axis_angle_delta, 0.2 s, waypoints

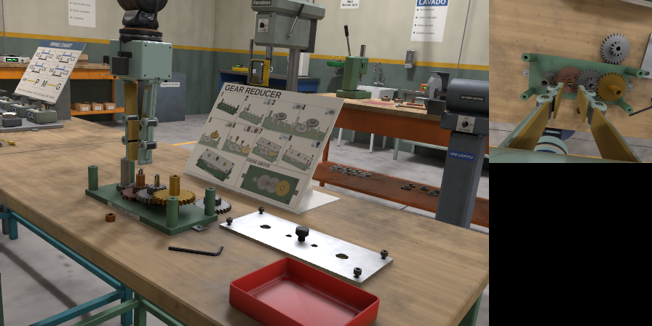R 613 -76 125, -1 -1 -100, 0 -100 1, 33. Base. Camera 37 -883 356, 74 63 -24, 66 -75 7

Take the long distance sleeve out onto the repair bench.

position: 0.6 0.3 -0.9; rotation: 0.41 -0.91 0.00 1.1
base: 0.0 0.0 0.0
